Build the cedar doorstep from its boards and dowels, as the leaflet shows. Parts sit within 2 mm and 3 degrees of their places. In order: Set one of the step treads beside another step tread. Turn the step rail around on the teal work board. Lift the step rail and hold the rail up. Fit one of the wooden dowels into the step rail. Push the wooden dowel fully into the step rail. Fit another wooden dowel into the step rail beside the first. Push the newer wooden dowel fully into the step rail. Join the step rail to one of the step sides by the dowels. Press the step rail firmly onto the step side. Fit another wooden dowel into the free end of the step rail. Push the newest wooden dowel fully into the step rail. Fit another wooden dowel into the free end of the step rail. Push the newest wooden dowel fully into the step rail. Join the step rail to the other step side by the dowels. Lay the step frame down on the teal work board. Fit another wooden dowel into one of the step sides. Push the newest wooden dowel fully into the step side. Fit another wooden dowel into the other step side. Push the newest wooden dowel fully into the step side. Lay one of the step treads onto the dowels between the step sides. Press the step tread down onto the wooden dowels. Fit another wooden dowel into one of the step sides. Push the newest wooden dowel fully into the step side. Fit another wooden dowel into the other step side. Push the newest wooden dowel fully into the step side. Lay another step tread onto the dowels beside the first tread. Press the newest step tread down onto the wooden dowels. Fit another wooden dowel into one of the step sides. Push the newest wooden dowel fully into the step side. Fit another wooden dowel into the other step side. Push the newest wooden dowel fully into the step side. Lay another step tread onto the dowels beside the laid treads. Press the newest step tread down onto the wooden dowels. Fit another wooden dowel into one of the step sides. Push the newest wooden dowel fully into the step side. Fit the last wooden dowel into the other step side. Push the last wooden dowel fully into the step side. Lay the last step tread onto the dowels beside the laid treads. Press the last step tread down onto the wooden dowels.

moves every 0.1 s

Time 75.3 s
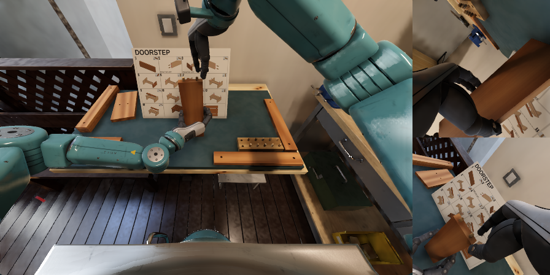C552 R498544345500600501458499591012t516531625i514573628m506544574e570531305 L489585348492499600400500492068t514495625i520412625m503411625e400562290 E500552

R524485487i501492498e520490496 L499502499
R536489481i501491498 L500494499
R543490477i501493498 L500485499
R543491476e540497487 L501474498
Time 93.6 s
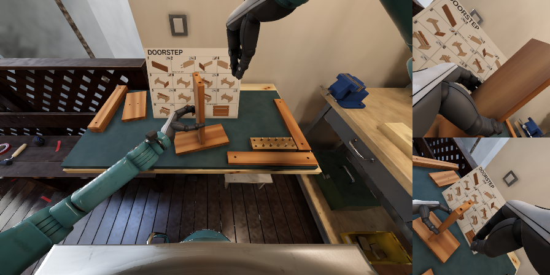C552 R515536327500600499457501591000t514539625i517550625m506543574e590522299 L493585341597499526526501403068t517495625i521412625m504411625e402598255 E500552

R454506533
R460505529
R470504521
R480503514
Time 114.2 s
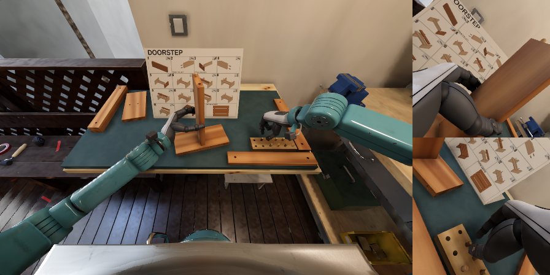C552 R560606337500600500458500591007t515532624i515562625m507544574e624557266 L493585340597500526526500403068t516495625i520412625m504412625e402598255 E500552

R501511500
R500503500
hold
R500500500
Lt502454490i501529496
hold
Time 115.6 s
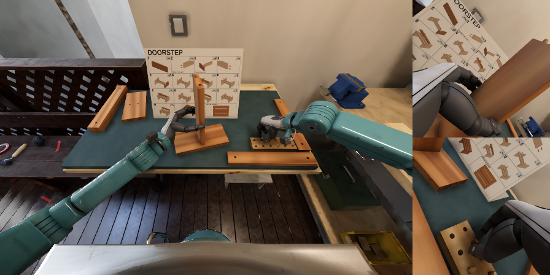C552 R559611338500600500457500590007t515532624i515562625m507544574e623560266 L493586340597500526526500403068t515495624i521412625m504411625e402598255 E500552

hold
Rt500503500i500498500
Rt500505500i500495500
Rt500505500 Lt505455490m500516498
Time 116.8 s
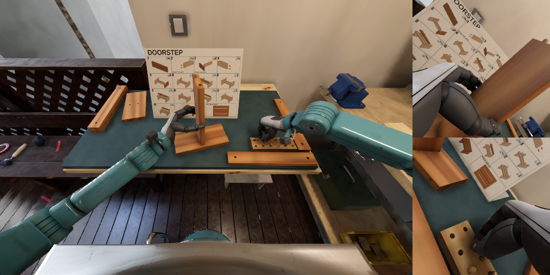C552 R559611338500600500457500590000t515538624i516556625m507544571e623560266 L493586340597500526526500403068t515495624i521412625m504411625e402598255 E500552

Rm500500497
Rm500500497
R500499499
R500496499m500500497
R500492500
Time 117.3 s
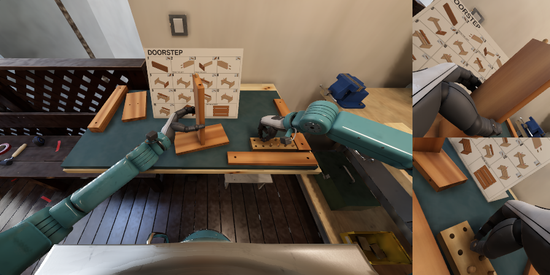C552 R559611338500600500457500590000t515538624i516556626m507544567e623559266 L493586340597500526526500403068t515495624i521412625m504411625e402598255 E500552

R500490500
R500489500m500500497
R500488500
R499484500
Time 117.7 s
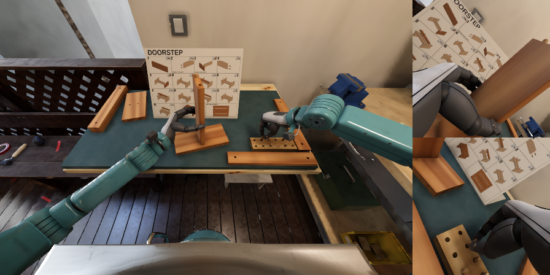C552 R559605338499600500457500590000t515538624i516556626m507544564e624558267 L493586340597500526526500403068t515495624i521412625m504411625e402598255 E500552

R494475500
R488464500 Lt506454490i499530496
R478455500e491487520
R471449500e485484528
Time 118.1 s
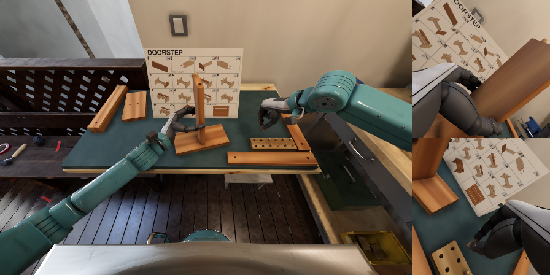C552 R552589338499600500457499590000t515538624i516556626m507544564e622554272 L493586340597500526526500403068t516495625i521412625m504411625e402598255 E500552

R467446500
R466445499
R466444500
R465444500
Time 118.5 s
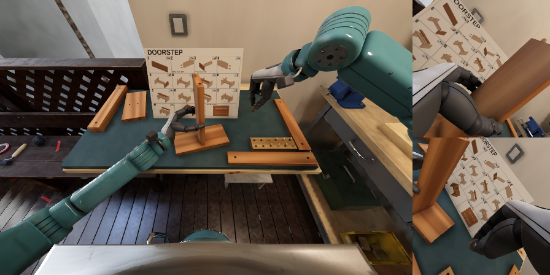C552 R540568338500600500457500590000t515538624i516556626m507544564e612546286 L493585340597500526526500403068t516495625i521412625m504411625e402598255 E500552

R465444500
R466445500
R467447499e465464520
R467452499e466464515
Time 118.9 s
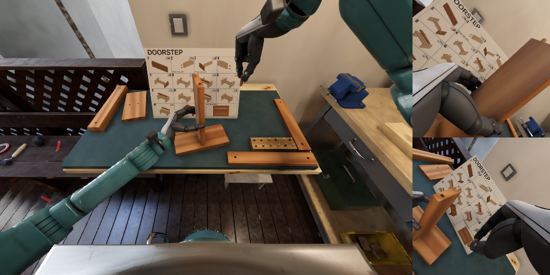C552 R525544338500600500457500590000t515538624i516556626m507544564e596532297 L493586340597500526526500403068t516495625i521412625m504411625e402598255 E500552

R465466500
R461482500
R458497500
R459508500
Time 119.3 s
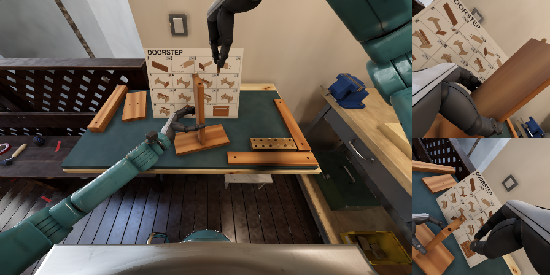C552 R506536338500600500457500590000t515538624i516556626m507544564e581523302 L493586340597500526526500403068t517495625i521412625m504412625e402598255 E500552

R469513500 Lt503454490
R481513500
R492508500
hold
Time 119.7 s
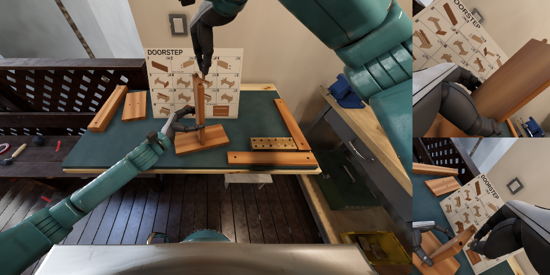C552 R499540338500600500457500590000t515538624i516556626m507544564e574525304 L493586340597500526526500403068t516495625i521412625m504411625e402598255 E500552

hold
hold
R497501497
R494503495
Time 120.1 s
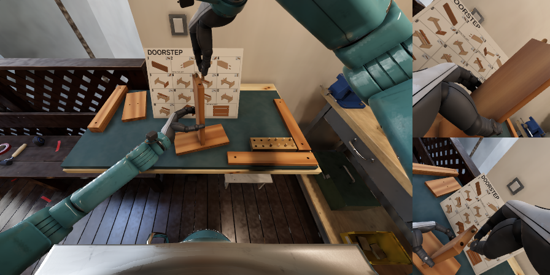C552 R498540337499600500457500590000t515538624i516556626m507544564e574525304 L493586340597500526526500403068t516495625i521412625m504411625e402598255 E500552

R493503494
R494503495
R497503498
R499504500
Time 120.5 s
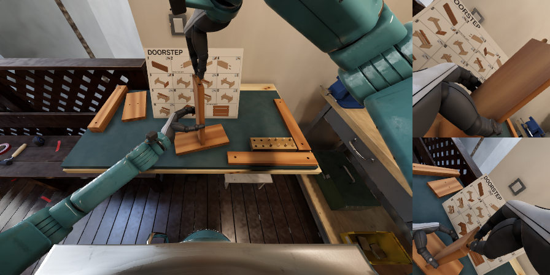C552 R496542336500600500457500590000t515538624i516556626m507544564e572525304 L493586340597500526526500403068t516495625i521412625m504411625e402598255 E500552

R500504501
R501503501
hold
R500501500
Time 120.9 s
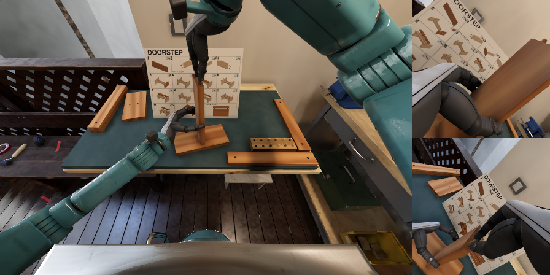C552 R496543336499600500457500590000t515538624i516556625m507544564e572526304 L493586341597500526526500403068t516495625i521412625m504411625e402598255 E500552

hold
hold
R500500500
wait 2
R500501499
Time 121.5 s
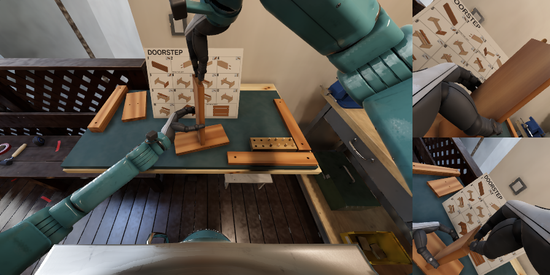C552 R496543336499600500457500590000t515538624i516556625m507544563e572526304 L493586341597500526526500403068t516495625i521412625m504411625e402598255 E500552

hold
R500502499
Rt501505498i501495498
R500502500t500502499i500498499
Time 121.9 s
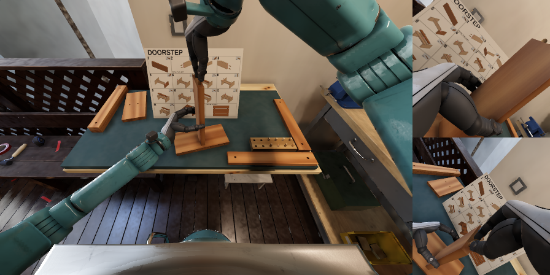C552 R496543336499600500457500590000t515537624i516556625m507544563e573526304 L493586340597500526526500403068t515495624i521412625m504411625e402598255 E500552

R500502500t500499500i500501500
Rt500499500i500502500
Rt500498500i500502500
Rt500498500i499503500
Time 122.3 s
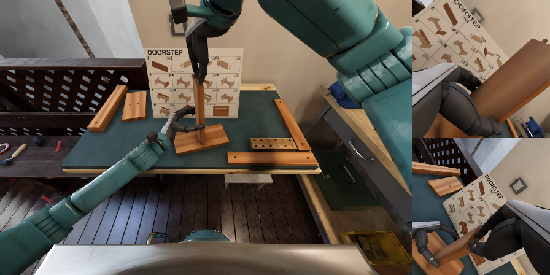C552 R496544336500600500457500590001t515535624i516558625m507544563e573527304 L493586340597500526526500403068t515495624i521412625m504411625e402598255 E500552

Rt500495500i499505500m500500502
Rt500496500i499504500m500499505
Rm500499504
Rm499500507
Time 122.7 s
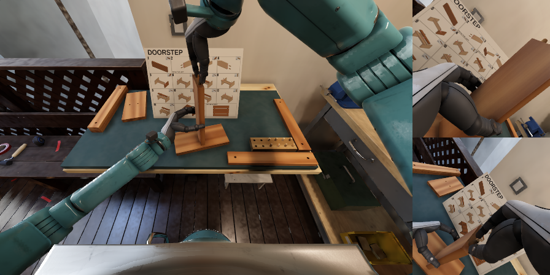C552 R496544336500600500457500590007t515531624i515562625m507543568e573527304 L493585340597500526526500403068t515495624i521412625m504411625e402598255 E500552

hold
Rm500500505
Rm500500502
Rm500500502
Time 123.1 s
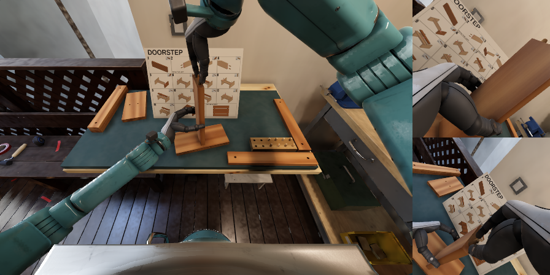C552 R496544336499600500457500590007t515531624i515563625m506543573e573527304 L493586340597500526526500403068t515495624i521412625m504411625e402598255 E500552

R500498500
R501493499
R501488497
R503491492
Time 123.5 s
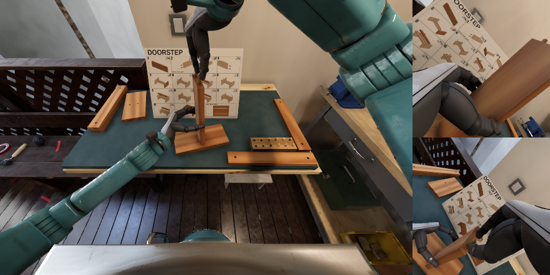C552 R497540335499600500457500590007t515531624i515563625m506543574e572525304 L493586340597500526526500403068t515495624i521412625m504411625e402598255 E500552

R506497488
R506503491
R503507495
R501511498
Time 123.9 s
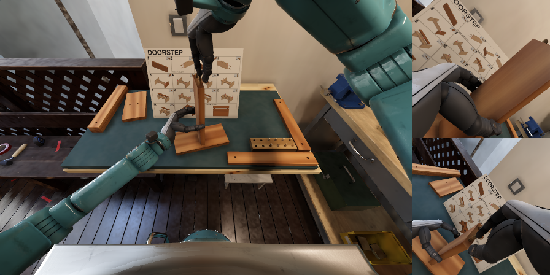C551 R498541332499600501457499590007t515531624i515563625m506543574e575526304 L493585340597500526526500403068t515495624i521412625m504411625e402598255 E500552

R500514499
R500517500i500499500
R501519500
R501521500i500500501
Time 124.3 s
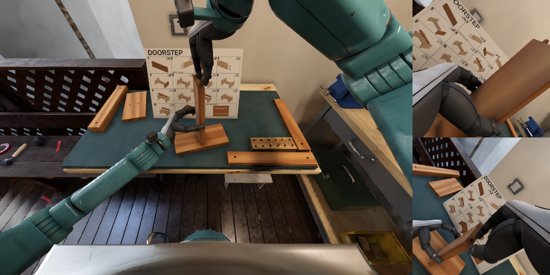C551 R498543332498600503457497590006t515531624i516561624m506543574e576527304 L493586340597500526526500403068t515495624i521412625m504411625e402598256 E500552

R501523499
R501525499
R501526499i499503502e504508500
R501525500i499504502e503507500 Lt507454490
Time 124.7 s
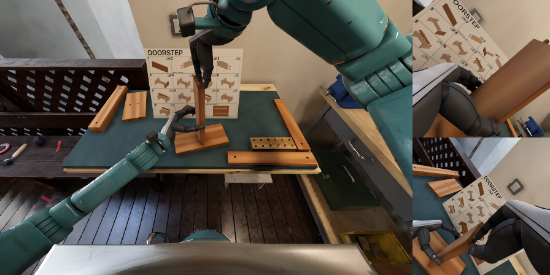C551 R498545333497600504458495590005t515531624i516559624m506543574e577529305 L493586340597500526526500403068t514495624i521412625m504411625e402598256 E500552

R501524499i499505502e500509501
Ri499506502
Ri499507503
Ri499507503
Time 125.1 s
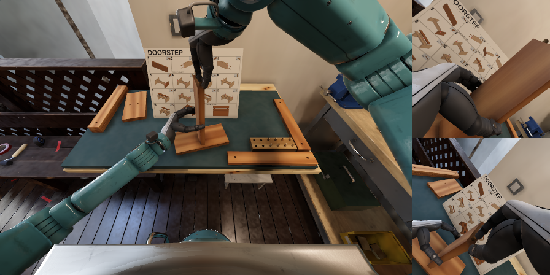C551 R498545333497600504458495590006t515531624i516560624m506544574e577528304 L493585340597500526526501403068t515495624i521412625m504411625e402598256 E500552

hold
R501522499i499507502
R501513500
R502500500
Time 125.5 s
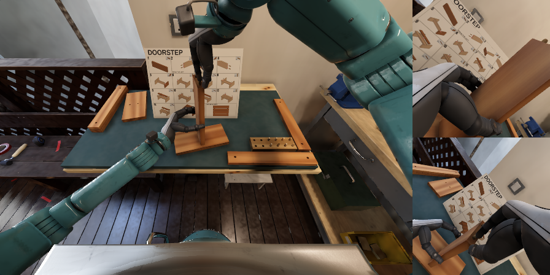C551 R498544332498600503457497590008t515531624i515564626m506544574e576528304 L493586341597500526526500403068t516495625i521412625m504411625e402598255 E500552

R506483500
R512465500498501499500 L500498500
R523460501i500497499 L500495499
R534466502500502499500i500496498e521481490 L500492499499500499500e498498501
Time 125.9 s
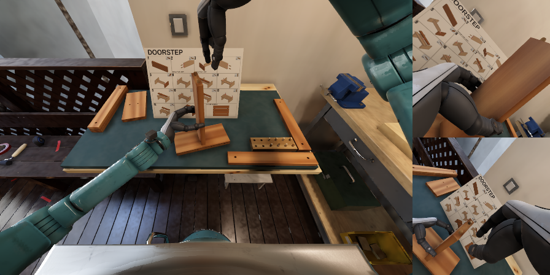C552 R504533332499600500458499591009t515531624i515566627m506544574e577521303 L493585340597500526526500403068t517495625i521412625m504412625e402597256 E500552

R547480504500503499500e537485485 L498489501498499499500e496495505
R556492504500503500500e546496482 L496486502496498498500e494493507
R562498504e548507480 L493483504493496496500e493491508
R565500504499502500500e546511478 L489481506489494495500e496494506
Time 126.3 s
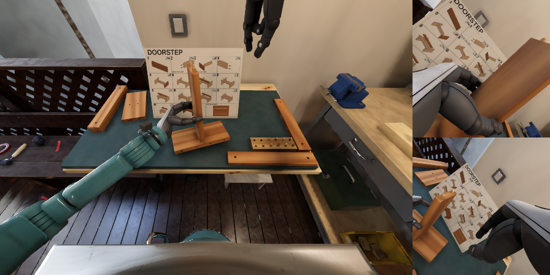C552 R530527334499600501461499592007t515531624i515562625m506544574e595519295 L491578342595498530530490405068t517495625i521412625m504412625e400595258 E500552

R566500504499503499500 L485480508486493493500e493490509
R565501504500503499500 L482482510483491491500e492488512
R559500503 L479482513481490490500
R552501503500502500500 L477482514479489489500
